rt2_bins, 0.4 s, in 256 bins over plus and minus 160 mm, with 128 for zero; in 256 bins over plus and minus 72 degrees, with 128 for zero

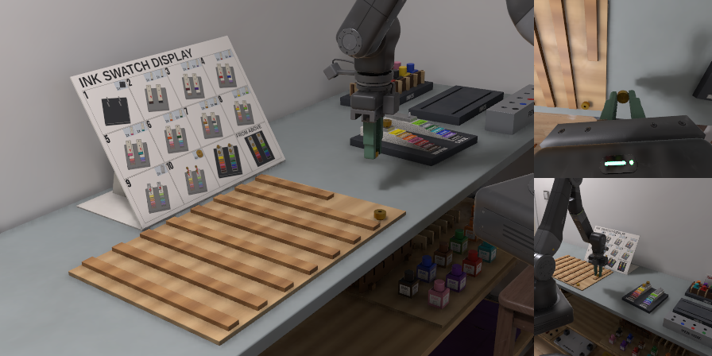R 428 135 93, 0 0 -100, 54 -84 -1, 20. Base. Camera -626 911 566, 82 -43 -37, -48 -88 -4

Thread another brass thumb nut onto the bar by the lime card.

0 183 76 128 128 128 128 255 128 128 128
